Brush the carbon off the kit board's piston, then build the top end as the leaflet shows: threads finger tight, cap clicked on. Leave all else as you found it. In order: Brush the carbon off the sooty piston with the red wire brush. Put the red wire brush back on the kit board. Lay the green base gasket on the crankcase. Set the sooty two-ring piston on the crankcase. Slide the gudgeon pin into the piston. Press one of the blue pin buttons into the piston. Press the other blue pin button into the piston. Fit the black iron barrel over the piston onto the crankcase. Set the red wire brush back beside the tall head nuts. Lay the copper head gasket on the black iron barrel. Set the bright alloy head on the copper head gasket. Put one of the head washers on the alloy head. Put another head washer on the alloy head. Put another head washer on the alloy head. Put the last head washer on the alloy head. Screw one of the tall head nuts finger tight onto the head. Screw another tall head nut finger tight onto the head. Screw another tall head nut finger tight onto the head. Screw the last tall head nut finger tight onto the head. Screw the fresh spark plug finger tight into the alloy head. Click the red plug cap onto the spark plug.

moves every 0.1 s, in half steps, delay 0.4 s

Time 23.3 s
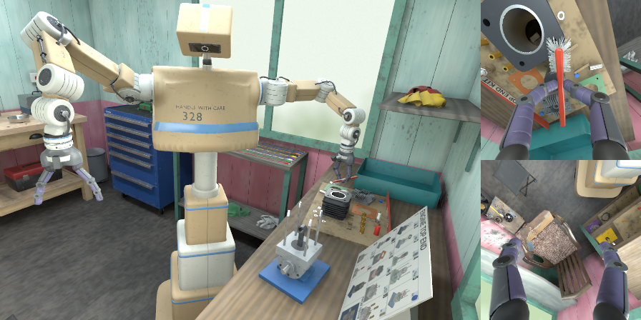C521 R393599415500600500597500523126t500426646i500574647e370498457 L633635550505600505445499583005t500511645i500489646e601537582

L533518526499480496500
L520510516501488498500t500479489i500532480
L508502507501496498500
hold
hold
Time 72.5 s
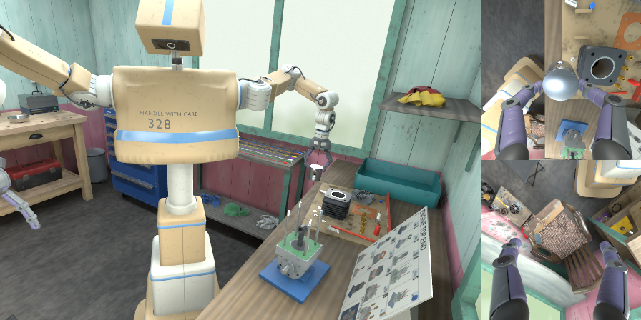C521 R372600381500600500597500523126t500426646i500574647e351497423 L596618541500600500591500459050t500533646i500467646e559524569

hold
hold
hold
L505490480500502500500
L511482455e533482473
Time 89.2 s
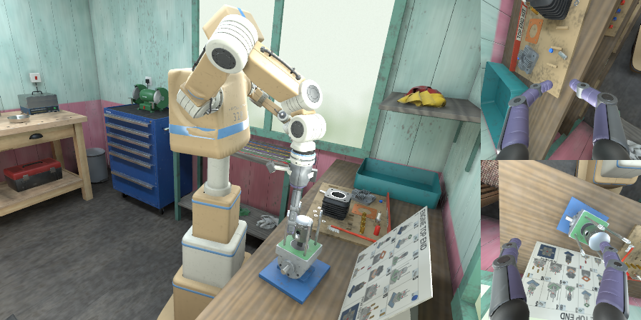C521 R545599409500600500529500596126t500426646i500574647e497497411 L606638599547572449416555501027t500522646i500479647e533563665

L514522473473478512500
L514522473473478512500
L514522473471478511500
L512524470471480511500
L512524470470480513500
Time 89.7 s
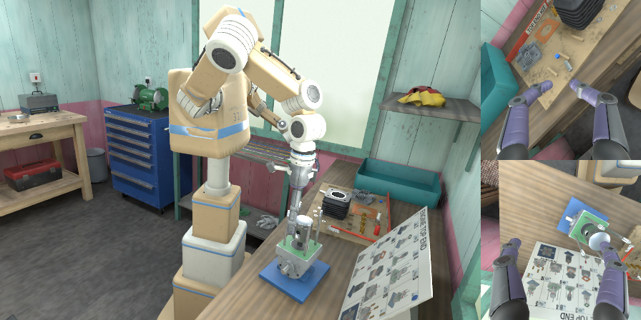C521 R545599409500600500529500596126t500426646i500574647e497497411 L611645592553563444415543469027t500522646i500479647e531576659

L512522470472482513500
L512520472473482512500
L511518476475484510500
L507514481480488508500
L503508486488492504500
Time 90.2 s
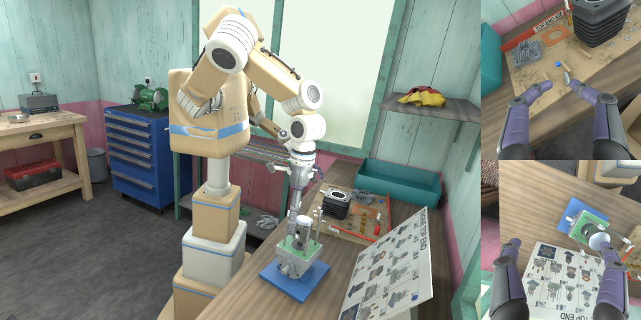C521 R545599409500600500529500596126t500426646i500574647e497497411 L615652584558553438420521443027t500522646i500479647e529588649

L500502494495496502500
hold
hold
hold
hold
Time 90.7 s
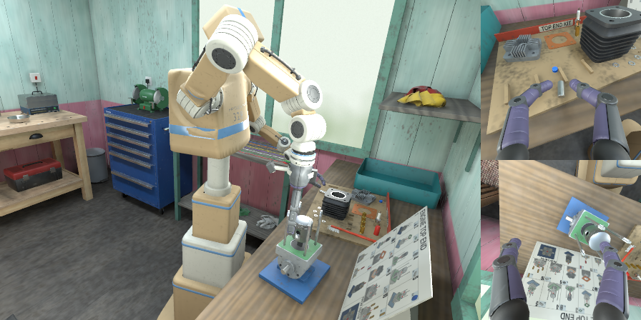C521 R545599409500600500529500596126t500426646i500574647e497497411 L618657577561546436427501431027t500522646i500479647e530595640

hold
L499498502
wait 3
L497518503
L497536503498502499500
L497536501
L499526502
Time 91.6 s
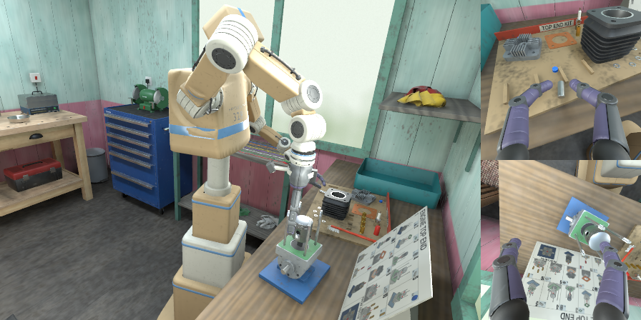C521 R545599409500600500529500596126t500426646i500574647e497497411 L618657577561546436428500431027t500522646i500479647e530595639

L497514501
hold
hold
L498498499
Lt500495500i500505500
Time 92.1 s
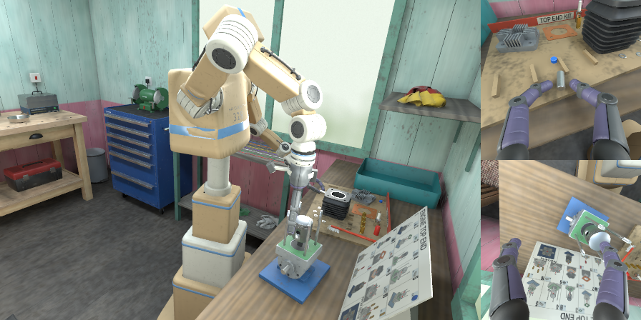C521 R545599409500600500529500596126t500426646i500574647e497497411 L618665578561545435427500432027t500522646i500479647e532597635

hold
Lt500495500i500505500
Lt500494500i500506500
Lt500494500i500505500
Lt500494500i500505500
Lt500494500i500506500
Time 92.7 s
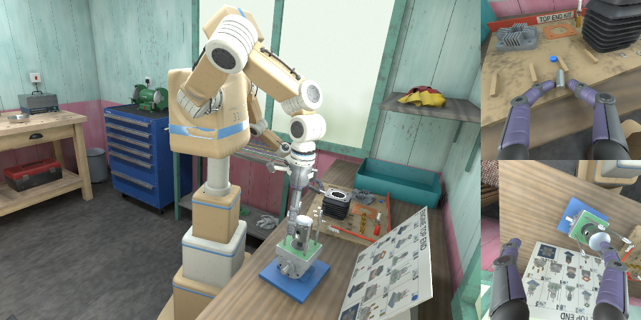C521 R545599409500600500529500596126t500426646i500574647e497497411 L618665578561545435427500432020t500519646i500482647e532597634

Lt500493497i500510496
Lt500487494i500519491
Lt500482490i500526485
L499494502i500525487
L499486504t500481491i500526487
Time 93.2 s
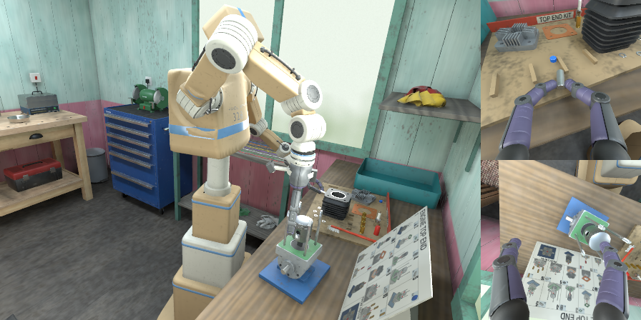C521 R544599409500600500529500596126t500426646i500574647e497497411 L618665578561545435427500432012t500514647i500486648e532597634

L497478501t500487495i500519492
L497476501t500492497i500512495
L497478501i500513495
hold
hold
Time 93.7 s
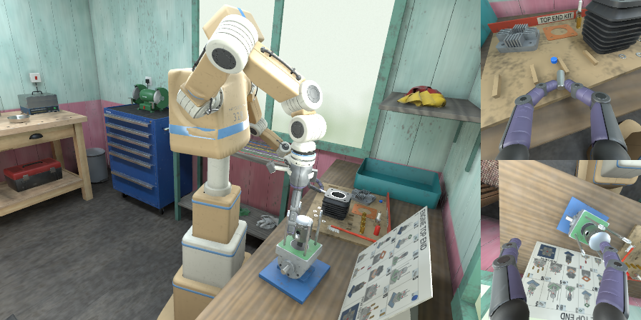C521 R545599409500600500529500596126t500426646i500574647e497497411 L618664578561545435427500432008t500513646i500488647e532597635

hold
L500476494500502500500
L498454487500506500500
L495434477502512501500e513474528
L495420466502518501500e524468529
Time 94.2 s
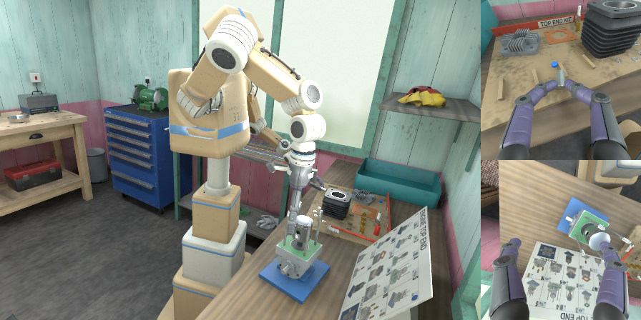C521 R545599409500600500529500596126t500426646i500574647e497497411 L618661578561545435427500432009t500513646i500487647e531596637

L495414460501520503500t500489496i500516493e532470524
L496410456501522503500t500488495i500519492
L496406456502522501500t500486494i500521490
L494404456501522503500t500484493i500523488
L494408456499522502500t500483492i500525487
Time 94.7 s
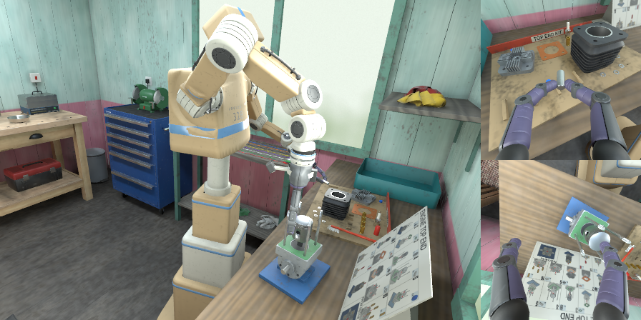C521 R545599409500600500529500596126t500426646i500574647e497497411 L618646571554547430420500439009t500513646i500487647e533591643

L494404456500524500500t500482491i500526486
L494408456497522501500
L494408456496522501500t500482492
L494406456494522498500
L494404456494522498500
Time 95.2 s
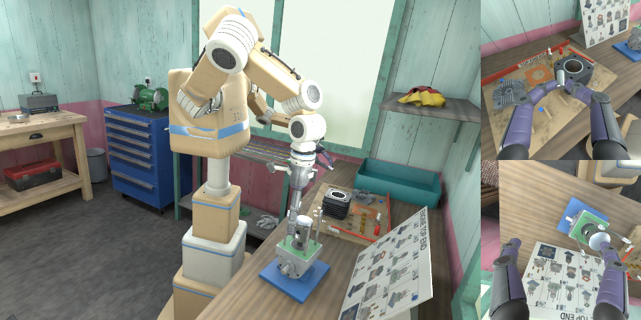C521 R545599409500600500529500596126t500426646i500574647e497497411 L616621559538549421410499456008t500513646i500488647e543583646

L494408456494522498500
L494408456494522498500
L495418460494520500500
L496424465496518501500
L495442473498514499500
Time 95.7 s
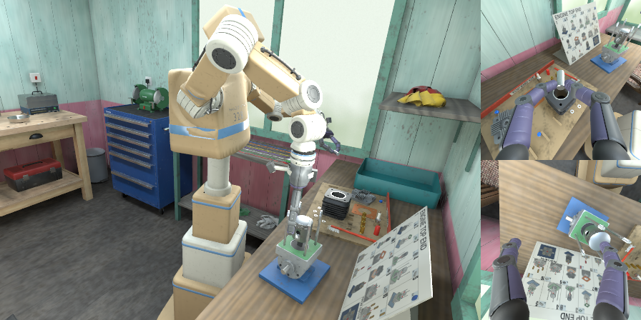C521 R545599409500600500529500596126t500426646i500574647e497497411 L615596546522545414403499475008t500513646i500488647e556576641

L496458482498508499500
L496478492498504499500t500485494i500523489
Lt500490496i500516493
Lt500492497i500513495
hold
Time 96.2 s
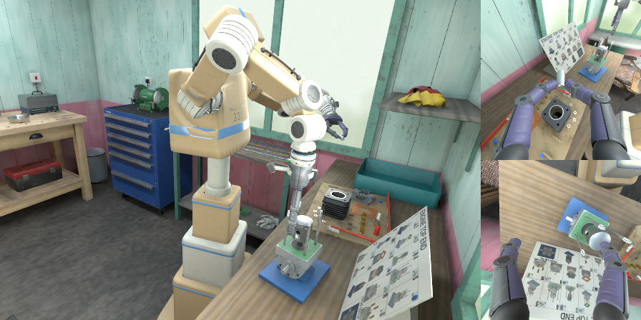C521 R545599409500600500529500596126t500426646i500574647e497497411 L614578537508542410400499491008t500513646i500488647e568567632

hold
B500500495
B499500484
B498500472
B498500462
B497500451
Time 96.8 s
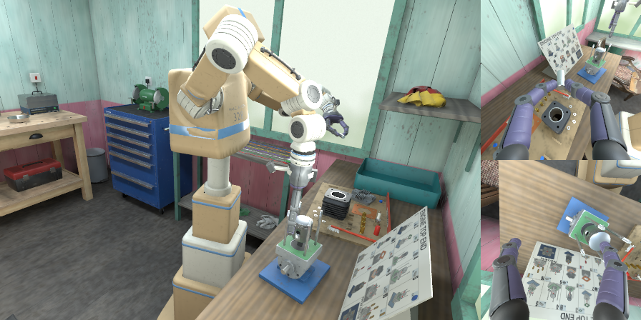C521 R544599409500600500529500596126t500426646i500574647e497497411 L614576536507542409400499492009t500513646i500487647e570566630

B497500444
B496500436
L497496501 B496500429
B496500425
B496500422
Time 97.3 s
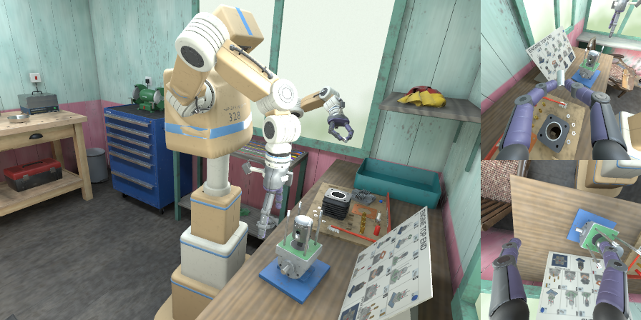C521 R525599402500600500542500591126t500426646i500574647e481497411 L612576518494542409400499506009t500513646i500487647e579566620

B496500424
B495500423
B495499425
B496499430
B497500437
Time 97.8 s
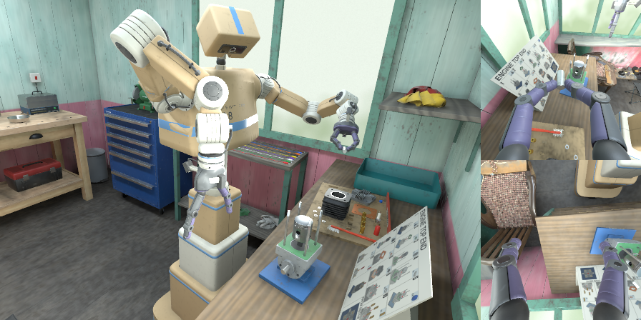C521 R485599397500600500565500576126t500426646i500574647e446497417 L600576485470542414406499533009t500513646i500487647e597566592

B497500445
B497500454
B498500464
B499500475
B499500488
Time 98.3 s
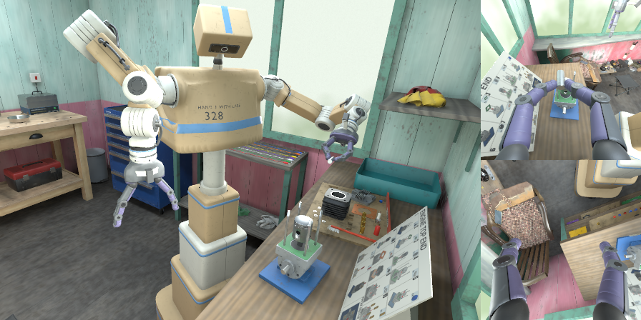C521 R447599402500600500583500556126t500426646i500574647e414497432 L581576457448542425418499557009t500513646i500487647e606566561

hold
hold
hold
hold
hold
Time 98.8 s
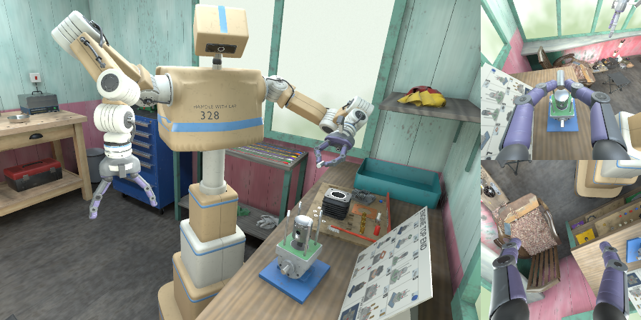C521 R433599407500600500588500548126t500426646i500574647e401497442 L572576448441542431424499564009t500513646i500487647e607566546

hold
R499506502e505510498 L499506504e496510492
R499522502e506526496 L499522504e494528492
R499538504e506538496 L499536502e494542492
R499548504e506546494 L499548502e494550494
R499544502e506546494 L499544504e496546494
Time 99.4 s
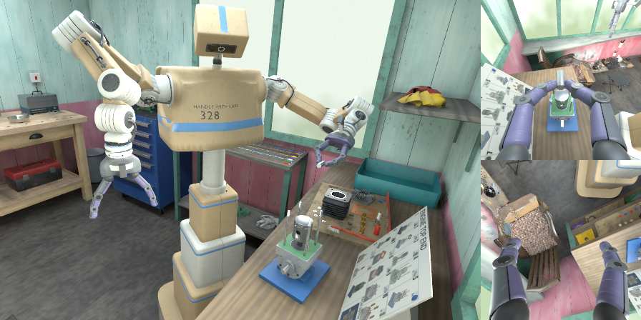C521 R433600407500600500588500548126t500426646i500574647e401497442 L572576448441542431423499564009t500513646i500487647e607566547

R499538502e505542498 L499538504e496542492
R499536504e505542498 L499538504e496542492
R499534504e505540498 L499534502e498540493
R499534502e505540498 L499532502e499538491
R499528502e504536499 L499528504e499538491
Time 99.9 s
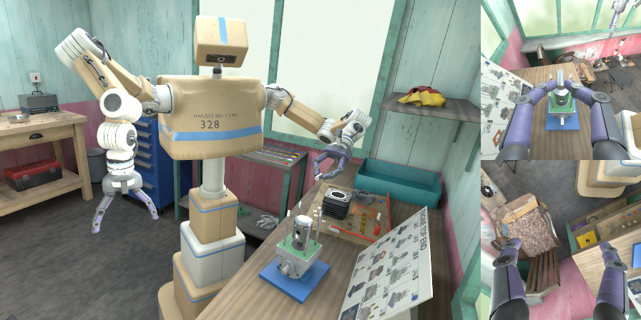C521 R433611407500600500588500548126t500426646i500574647e401507441 L572588448441542431423499564009t500513646i500487647e606577546

R499514502e504524501 L499516504e499526491
hold
hold
hold
R499500504
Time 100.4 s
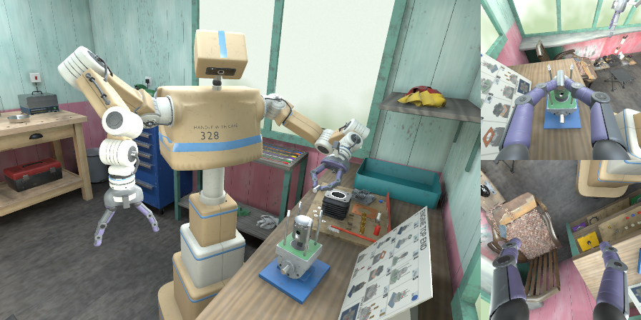C521 R433620407500600500588500548126t500426646i500574647e401518441 L572597448441542431423499564009t500513646i500487647e605588545

hold
L497512501
L497534501e500506511
L499558502e498514516
L499578502
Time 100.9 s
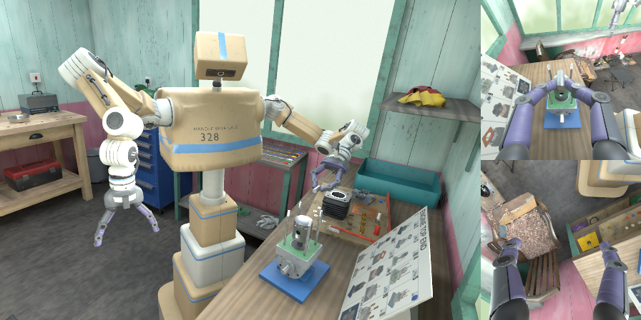C521 R433621407500600500588500548126t500426646i500574647e401518442 L572597448441542431423499564009t500513646i500487647e605589545

L498582499
L498580499
L499564502i500514494
L497542501
L497522501502500501500
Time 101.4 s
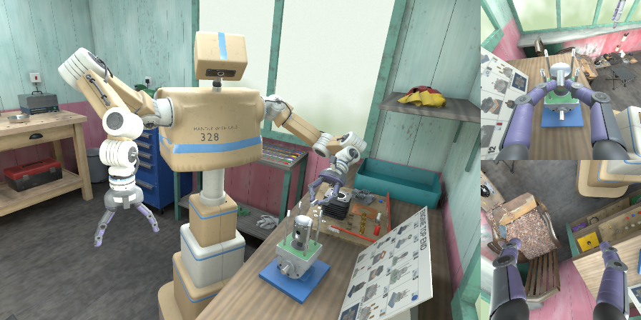C521 R433621407500600500588500548126t500426646i500574647e401518442 L572612448441542431424499565009t500513646i500487647e604593548

L499510504
hold
hold
L499498502
hold
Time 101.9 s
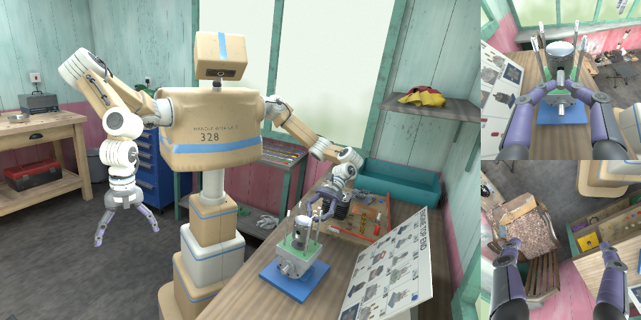C521 R433621407500600500588500548126t500426646i500574647e401518442 L572625447441542431424498565009t500513646i500487647e601599548

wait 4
L497496503
hold
hold
L492500493498500499500
L486504485496500499500
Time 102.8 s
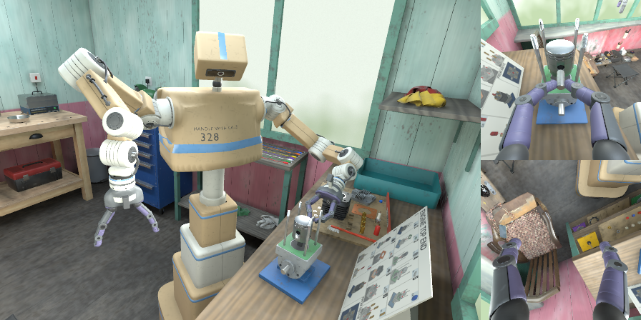C521 R433621407500600500588500548126t500426646i500574647e401518442 L572626447441542431424498565009t500513646i500487647e601599548

L489502490
hold
hold
hold
L496496499499498502500
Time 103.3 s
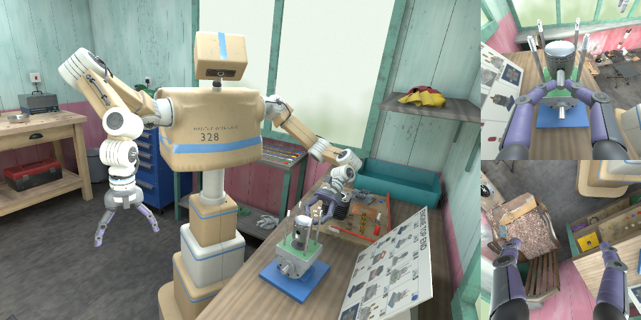C521 R433621407500600500588500548126t500426646i500574647e401518442 L570627445441541431424499565009t500513646i500487647e600599547

L493496495
L490496492
L489496490
L486498486
L486498486
L490496492
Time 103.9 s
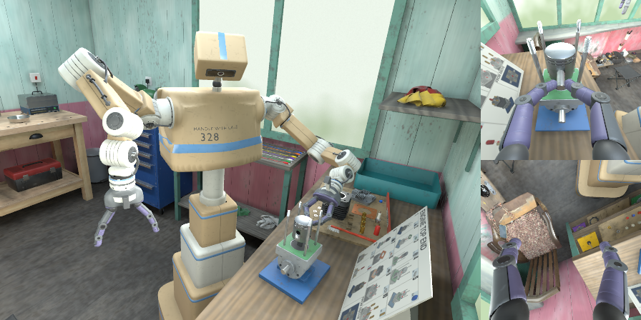C521 R433621407500600500588500548126t500426646i500574647e401518442 L569626444441541430423499564009t500513646i500487647e599600546

hold
hold
hold
Lt500496498i500507497
Lt500501500i500501500
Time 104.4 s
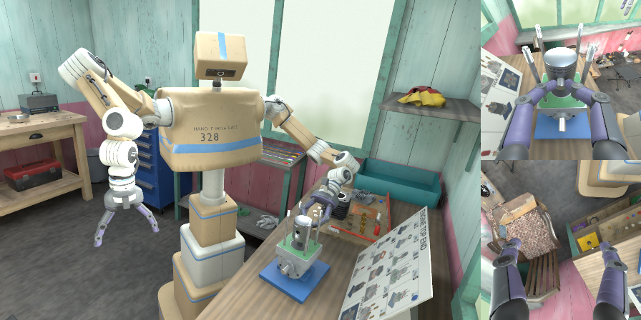C521 R433621407500600500588500548126t500426646i500574647e401518442 L566626440441541430423499564009t500513646i500487647e598600543

Lt500502500i500498500
Lt500504500i500496500
Lt500504500i500495500
hold
Li500498500
hold
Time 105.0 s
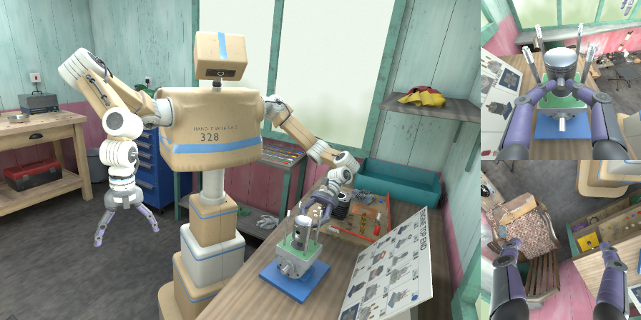C521 R433621407500600500588500548126t500426646i500574647e401518442 L566626440441541430423499564013t500515647i500486647e598600543

L504498508t500499499
L509498516
L514498520
L515498518
L510498514
L504498508
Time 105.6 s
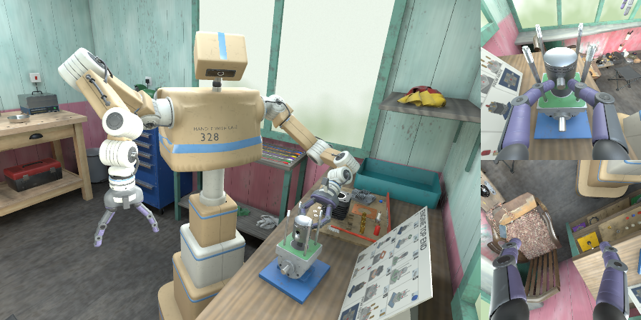C521 R433621407500600500588500548126t500426646i500574647e401518442 L566626441441541430423499564020t500519647i500482647e598600543

hold
hold
Lt500496500i500506499
hold
Lt500496500
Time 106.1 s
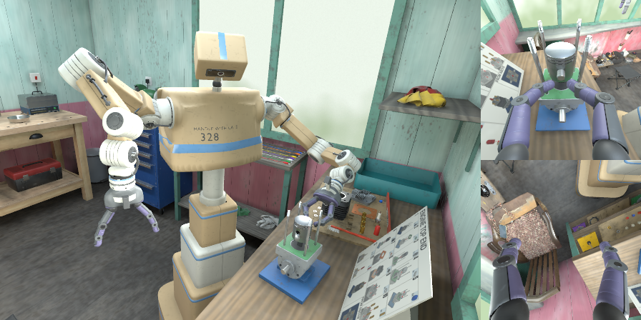C521 R433621407500600500588500548126t500426646i500574647e401518442 L569627444441541430423499564019t500518646i500482647e599600546

Lt500496500i500505500
Lt500496500i500504500
Lt500496500i500504500
Lt500496500i500505500
Lt500496500i500505500
Lt500496500i500505500
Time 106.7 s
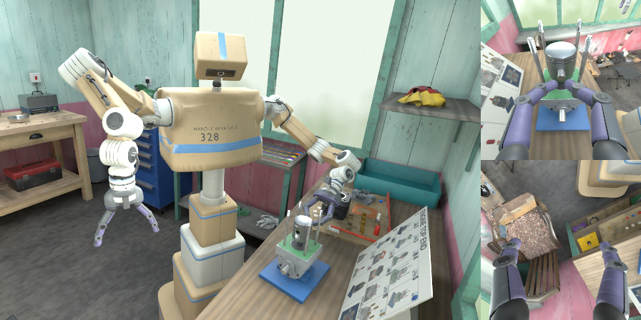C521 R433621407500600500588500548126t500426646i500574647e401518442 L569627444441541430423499564009t500513646i500488646e599600546

Lt500499500i500502499
L496498501t500495498i500509496
L490498492t500496498i500506497
L486496486
L486496486i500505498
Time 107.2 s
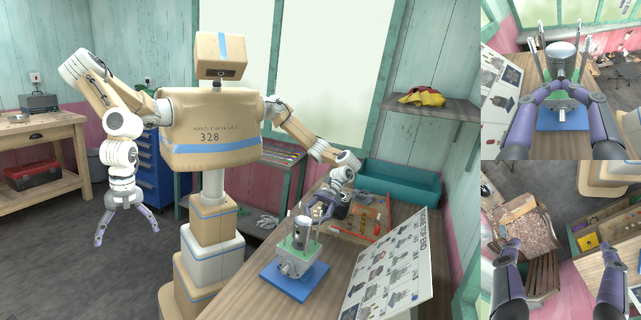C521 R433621407500600500588500548126t500426646i500574647e401518442 L569627444441541430423499564000t500508646i500493647e599600546

L488496492
hold
Lt500497499
L499498502
Li500504498
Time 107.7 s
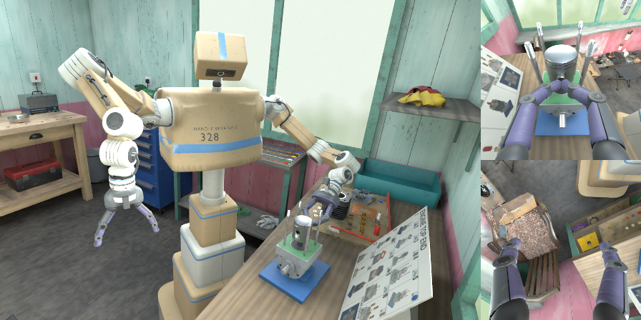C521 R433621407500600500588500548126t500426646i500574647e401518442 L567627441441541430423499564000t500507646i500494646e598600544

hold
L504496508
L515490522t500498498
L526478535
L525450532t500502499i500499499
L519424526t500508500i500492500
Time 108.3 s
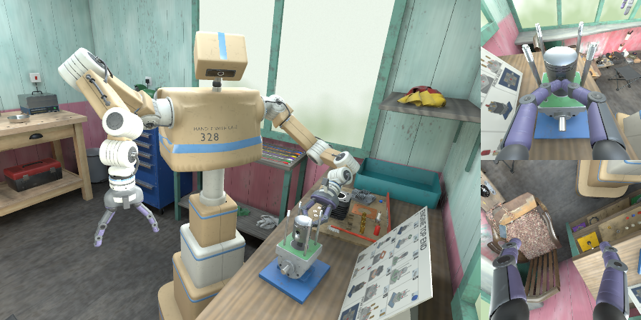C521 R433621407500600500588500548126t500426646i500574647e401518442 L566627441441541430423499564000t500507646i500494646e597600543

L512404515t500511501i500487501
L512406513503498499500
L538440530507490498500i500493501
L565484550510482495500
L576512561513478494500
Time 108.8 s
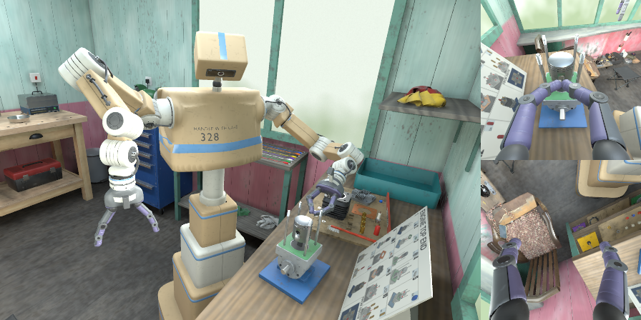C521 R433621407500600500588500548126t500426646i500574647e401518442 L572617447441541430423499564000t500510645i500493646e602597548

L577526563513476494500t500499500e517488572
L575532564511474493500
L572530568511470493500
L568530566511468493500
L568532566511468493500
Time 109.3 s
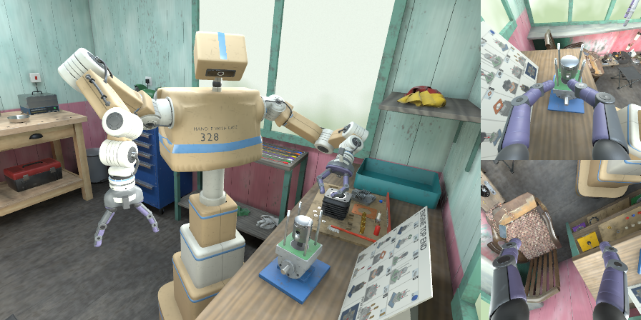C521 R433621407500600500588500548126t500426646i500574647e401518442 L585606456452548427416498554020t500519646i500482647e608590557

L566532566511466493500
L564530565511466493500
L561530562511466493500
L559530561510464495500
L560530564510464495500
